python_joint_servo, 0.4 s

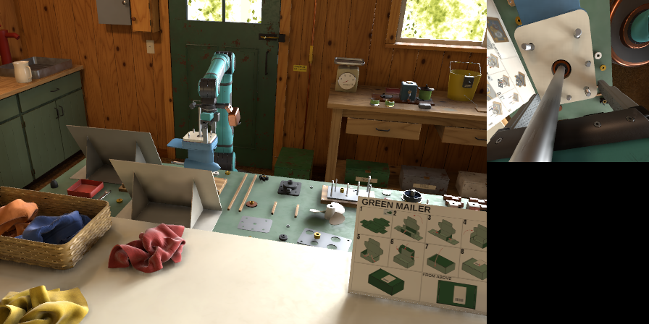R joints -8 -5 100 0 85 -81, 598 81 261, 1 1 -100, -100 0 -1, 110. Base. Camera 2351 628 967, -89 -20 -41, -22 97 2
arm.servo_j([-0.146, -0.094, 1.746, 0.006, 1.480, -1.421])
arm.gripper.move(0.110)
base.move(0.000, 0.000, 0.000)

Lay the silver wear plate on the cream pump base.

arm.servo_j([-0.157, -0.085, 1.676, -0.001, 1.542, -1.405])
